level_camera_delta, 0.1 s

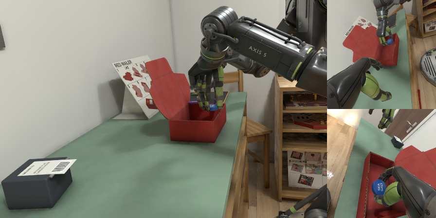R 156 264 1012, -1 100 0, -72 0 -69, 44, tips 16 19 125, 24 77 126, 7 78 124, -10 43 56, -22 42 51. L 118 179 741, 2 100 0, 25 0 -97, 77, tips 14 -1 124, 24 -93 126, 7 -93 125, -10 -41 66, -21 -39 60. Base. Camera 1132, -2 25 97, 100 10 0

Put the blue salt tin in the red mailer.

R501531500500500500485t502514498i498487498m500500500r500500500l500500500 L500500500500500500499t501501500i500500500r500500499l500500500 B500500500
